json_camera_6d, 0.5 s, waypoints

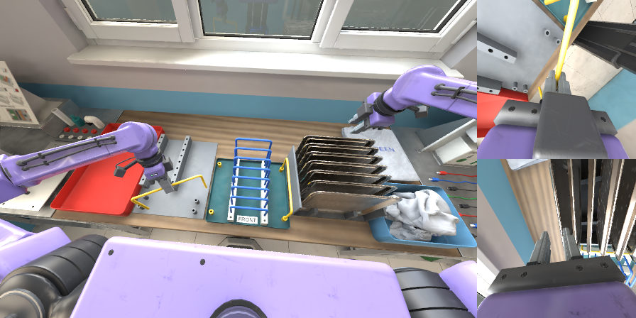R 413 -116 563, 3 25 97, -8 97 -24, 28. L -246 101 561, 13 77 63, 35 55 -75, 8. Base. Head 5 58. Camera 1532, 0 -53 -85
{"right": {"position": [0.413, -0.116, 0.563], "rotation": [0.996, 0.070, -0.049, -0.080, 0.967, -0.242], "gripper": 0.028}, "left": {"position": [-0.246, 0.101, 0.561], "rotation": [0.927, -0.317, 0.202, 0.354, 0.554, -0.753], "gripper": 0.008}, "base": [0.000, 0.000, 0.000], "head": [0.086, 1.012]}

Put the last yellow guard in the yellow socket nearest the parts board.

{"right": {"position": [0.413, -0.116, 0.563], "rotation": [0.996, 0.070, -0.049, -0.080, 0.967, -0.242], "gripper": 0.028}, "left": {"position": [-0.162, 0.058, 0.579], "rotation": [0.509, -0.728, 0.460, 0.809, 0.223, -0.543], "gripper": 0.000}, "base": [0.000, 0.000, 0.000], "head": [0.086, 1.011]}
